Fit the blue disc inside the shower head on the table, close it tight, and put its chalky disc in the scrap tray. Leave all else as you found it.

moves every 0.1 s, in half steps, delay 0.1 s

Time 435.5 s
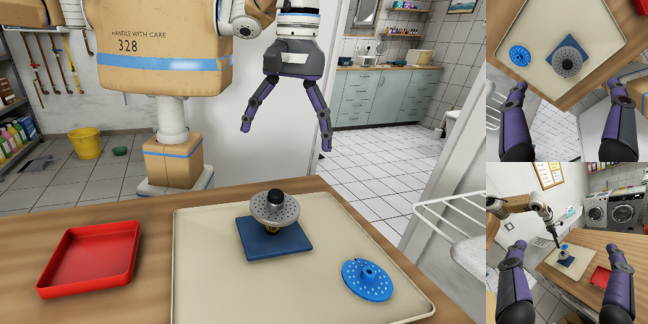C528 R422475384579521443439531427126t500426646i500574647e323490425 L524541349499600500412499548126t500575646i500426647e542459400

L497498504499500498500
hold
L497502504500500500500t500489500i500511500
L499512503t500488500i500512500
L499522503t500489500i500511500
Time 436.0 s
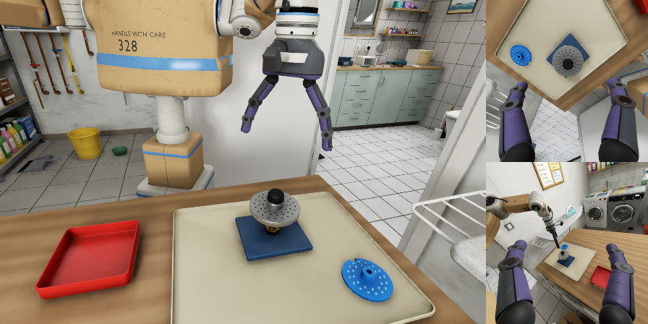C528 R422475384579521443439531427126t500426646i500574647e323490425 L524541349500600500412500548126t500572646i500428647e542459400

L498532505t500492499i500510499
L498536505t500494500i500511500
L499538503t500494500i500511500
L499540503t500494500i500512500
L497538504t500493500i500512500
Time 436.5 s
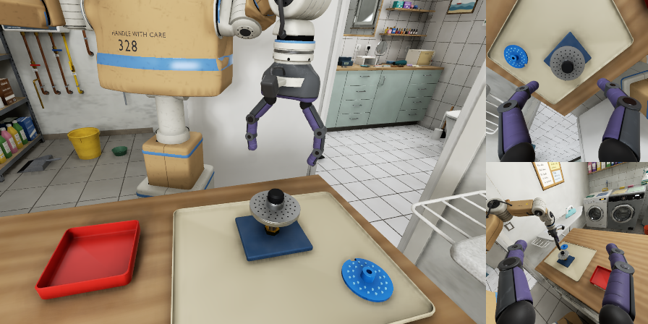C528 R422475384579521443439531427126t500426646i500574647e323490425 L524550349500600500412500548094t500557646i500447647e543464398

L497538504t500493500i500512500
L497538504t500492500i500505500e502534487
L499534503t500492500i500505500e505538488
L501528502t500492500i500504500e502526492
L499518503t500492500
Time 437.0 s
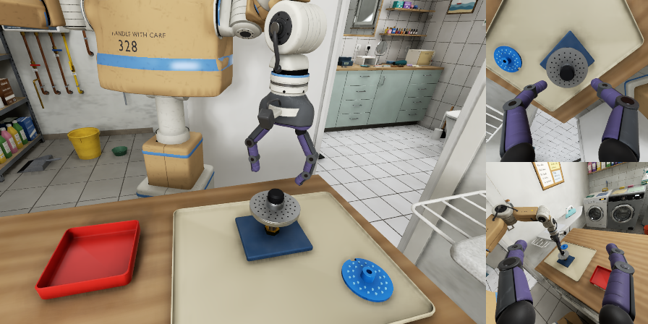C528 R422475384579521443439531427126t500426646i500574647e323490425 L524561349500600500412500548070t500546646i500459647e545471396

L498508505500498500500t500499500i500507499
Lt500488498i500523495
L499496503t500496499i500506499
Lt500498500i500495501
L499500503t500496501i500496502
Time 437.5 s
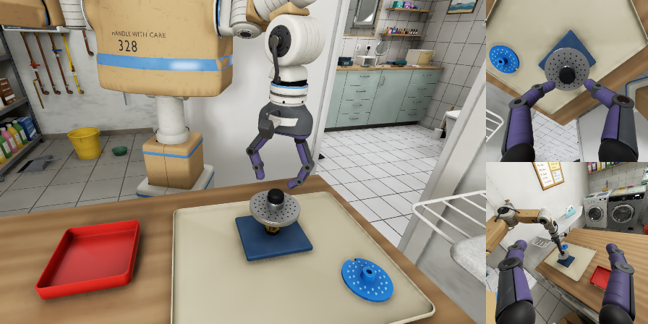C528 R422475384579521443439531427126t500426646i500574647e323490425 L524564349500600500412500547042t500534645i500476644e545473395

L499512503t500496501
L499524503
L499532503t500498500i500503500
L499532503t500491498i500513497
L499524503t500496499i500504499e498526492
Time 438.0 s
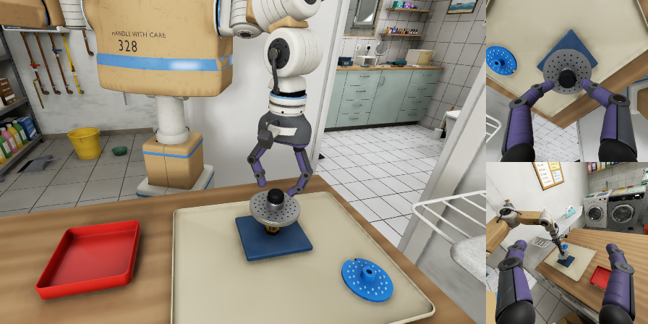C528 R422475384579521443439531427126t500426646i500574647e323490425 L524569349500600501412500547043t500531646i500471646e545476394

L499512503t500499500i500498500e499522494
L499504503t500503501i500493502
L499498503
hold
Lt500501500
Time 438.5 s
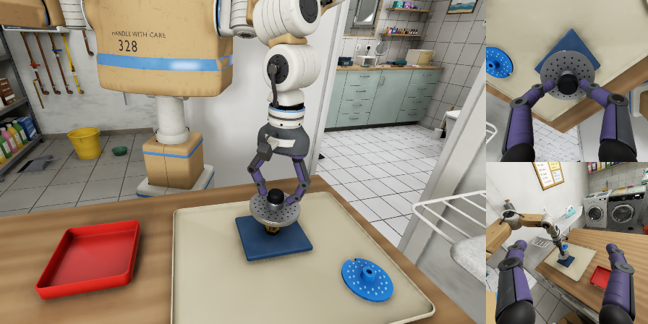C528 R422475384579521443439531427126t500426646i500574647e323490425 L524573349500600500412500547040t500528646i500472647e545479393

hold
hold
L498494505
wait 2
L499496503
hold
Lt500497500i500504500
Lt500495500i500505500
Li500505500
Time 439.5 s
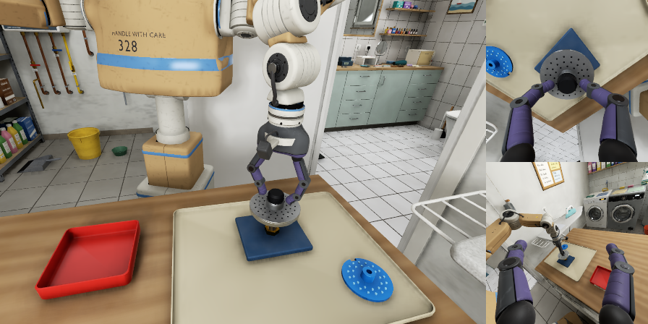C528 R422475384579521443439531427126t500426646i500574647e323490425 L524573349500600500412500547036t500527646i500474647e545479394

Lt500495500i500505500
Lt500495500i500505500
Li500505500
Lt500497499i500505498
Lt500486495i500521492
Lt500476489i500535482
Lt500472486i500540477
Li500539478
Lt500472487i500540478
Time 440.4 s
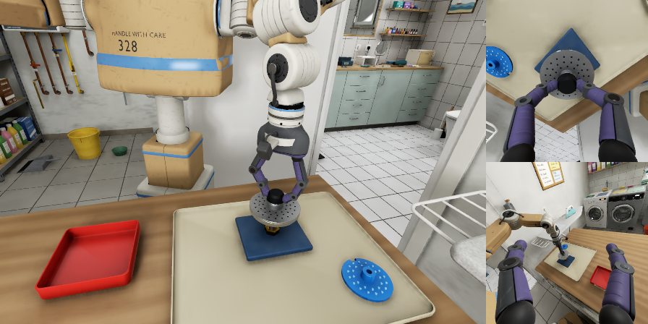C528 R422475384579521443439531427126t500426646i500574647e323490425 L524573349500600500412500547025t500521645i500480646e545479393

hold
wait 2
L499494503500474500500
L499494503500442500500
L499494503500418500500
L499494503500402500500
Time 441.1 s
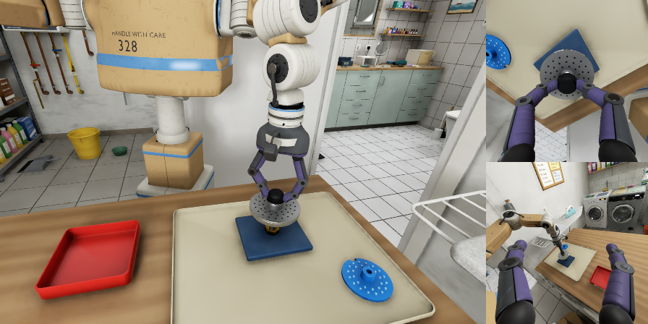C528 R422475384579521443439531427126t500426646i500574647e323490425 L524573349500600501402500522024t500521645i500480646e546481394

L497494504499394498500
L497494504499392498500
L497494504498392501500
L497494504498394501500e499508498
L497494504500394500500e494496497
